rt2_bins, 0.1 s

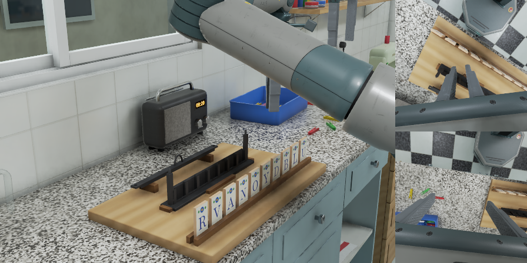R 450 -401 339, 0 0 -100, 0 100 0, 128. L 491 -61 213, 0 0 -100, -64 76 0, 22. Base. Camera -55 1019 531, 56 -77 -30, -82 -58 -2

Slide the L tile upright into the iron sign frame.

0 128 128 128 128 128 128 0 125 122 123 129 128 144 211 128 128 128
